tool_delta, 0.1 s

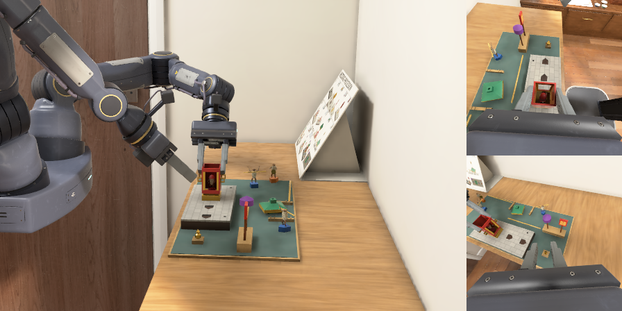R -91 385 1303, 66 71 26, 36 0 -93, 26. L -48 442 1540, -4 74 -68, -100 0 6, 44. Base. Camera 550, 0 26 97, 100 -1 0

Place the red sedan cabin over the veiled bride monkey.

R500500500 L498500502500500500497
